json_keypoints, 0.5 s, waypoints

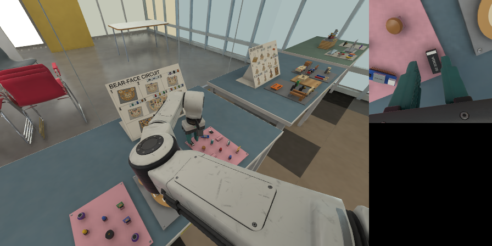R 854 -191 39, 0 0 -100, 26 97 0, 30. Base. Camera 507 142 583, 57 -47 -67, -63 -78 0
{"arm": {"points": [854.6, -190.8, 159.2, 847.9, -215.2, 39.2, 861.0, -166.5, 39.2]}, "base": [0.0, 0.0, 0.000]}

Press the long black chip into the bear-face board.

{"arm": {"points": [855.3, -183.8, 145.7, 851.3, -209.7, 25.9, 858.9, -159.8, 25.5]}}
